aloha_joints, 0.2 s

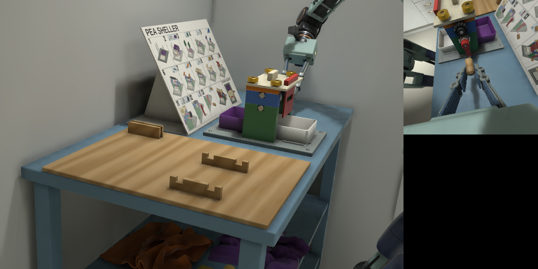R joints 51 56 7 74 24 86 -146, 440 -249 948, -1 71 -70, 100 2 1, 23. Torso joints 391. Base. Camera 116 1196 1262, 36 -88 -31, -91 -40 6
[0.897, 0.975, 0.119, 1.284, 0.412, 1.508, -2.556, 0.16, 0.391, 0.000, 0.000, 0.000]

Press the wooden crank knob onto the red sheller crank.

[0.878, 1.020, 0.091, 1.296, 0.428, 1.452, -2.591, 0.00, 0.391, 0.000, 0.000, 0.000]
